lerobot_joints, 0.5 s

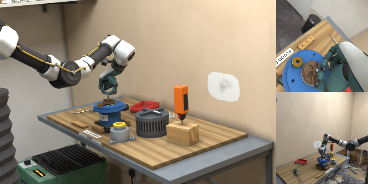R joints 47 19 61 51 -101 -72, 572 -294 169, -1 0 -100, 30 95 0, 5, tips 18 32 106, 18 60 108, 6 45 63, -10 42 56, -22 42 51. Torso joints 449. Base. Camera -1123 -1270 640, 87 43 -23, 43 -90 -7
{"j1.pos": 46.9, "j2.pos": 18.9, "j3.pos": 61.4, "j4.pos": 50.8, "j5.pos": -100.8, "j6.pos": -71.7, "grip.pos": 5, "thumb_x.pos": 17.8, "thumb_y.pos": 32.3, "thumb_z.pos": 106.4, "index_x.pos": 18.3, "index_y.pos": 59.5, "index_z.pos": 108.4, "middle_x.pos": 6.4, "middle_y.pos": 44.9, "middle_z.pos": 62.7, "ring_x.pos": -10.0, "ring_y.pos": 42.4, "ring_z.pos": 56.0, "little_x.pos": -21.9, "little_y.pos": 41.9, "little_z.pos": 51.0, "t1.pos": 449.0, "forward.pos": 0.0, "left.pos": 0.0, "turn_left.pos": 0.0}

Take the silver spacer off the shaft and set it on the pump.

{"j1.pos": 44.0, "j2.pos": 21.3, "j3.pos": 65.2, "j4.pos": 48.6, "j5.pos": -91.4, "j6.pos": -56.9, "grip.pos": 0, "thumb_x.pos": 18.1, "thumb_y.pos": 35.9, "thumb_z.pos": 104.1, "index_x.pos": 20.0, "index_y.pos": 51.6, "index_z.pos": 104.3, "middle_x.pos": 6.4, "middle_y.pos": 44.5, "middle_z.pos": 62.7, "ring_x.pos": -10.1, "ring_y.pos": 42.5, "ring_z.pos": 55.9, "little_x.pos": -21.3, "little_y.pos": 41.0, "little_z.pos": 51.6, "t1.pos": 449.0, "forward.pos": 0.0, "left.pos": 0.2, "turn_left.pos": 0.0}
